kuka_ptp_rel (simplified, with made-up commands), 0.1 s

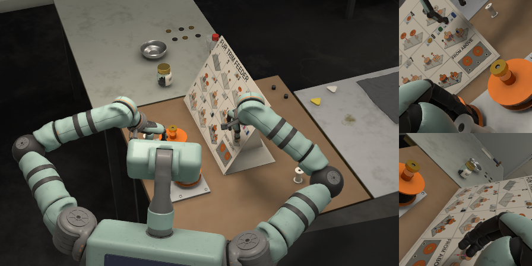R joints 109 66 -44 105 113 -107 74, 614 -131 168, 0 1 -100, 92 40 0, 41, tips 13 12 104, 17 66 106, 3 66 105. L joints 108 73 -55 114 116 -81 42, 567 105 113, 0 0 -100, -63 78 0, 12, tips 13 -26 104, 18 -50 106, 4 -50 105. Torso joints 42. Base. Camera -739 -252 1428, 72 12 -68, 17 -99 0

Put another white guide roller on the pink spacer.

R: GRIP(41.1)
L: PTP_REL {A1 -0.82, A2 -0.04, A3 -0.10, A4 0.46, A5 -1.03, A6 0.69, A7 -0.02}
L: GRIP(0.0)
